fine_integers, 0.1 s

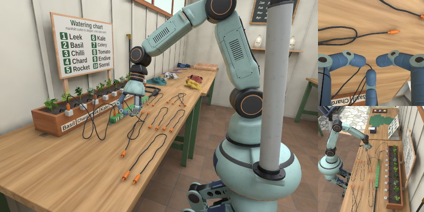R 408 177 116, 0 35 -94, 22 91 34, 19, tips 0 -18 132, 15 9 132, -15 9 132. Base. Camera 60 762 418, 33 -88 -35, -93 -37 6
40807,17746,11629,-3353,-30379,-5477,1944,0,-1777,13212,1545,868,13232,-1531,883,13238,0,0,0

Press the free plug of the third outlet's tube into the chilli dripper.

39534,21308,10502,1772,-31308,-4561,1909,0,-1845,13214,1537,834,13235,-1586,813,13257,-4,0,0
